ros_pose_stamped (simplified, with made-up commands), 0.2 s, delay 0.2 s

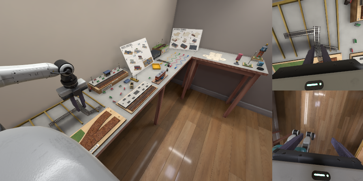R 345 -274 377, 0 0 -100, 0 -100 0, 128. L 298 578 68, 0 4 -100, 100 -4 0, 28. Base. Head 37 39. Camera 138 52 554, 62 47 -63, 60 -80 0
right_pose: {position: {x: 0.3447, y: -0.2741, z: 0.3770}, orientation: {x: 1.000, y: 0.000, z: 0.000, w: 0.000}}
right_gripper: {position: 0.1280}
left_pose: {position: {x: 0.2976, y: 0.5782, z: 0.0681}, orientation: {x: -0.719, y: -0.694, z: -0.015, w: 0.016}}
left_gripper: {position: 0.0278}
base: {forward: 0.0000, left: 0.0000, turn_left: 0.000}
head: {pan: 0.649, tilt: 0.680}

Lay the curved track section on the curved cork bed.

right_pose: {position: {x: 0.3448, y: -0.2742, z: 0.3765}, orientation: {x: 1.000, y: 0.000, z: 0.000, w: 0.000}}
left_pose: {position: {x: 0.3028, y: 0.5165, z: 0.0682}, orientation: {x: -0.895, y: -0.445, z: -0.009, w: 0.002}}
left_gripper: {position: 0.0220}
head: {pan: 0.648, tilt: 0.679}
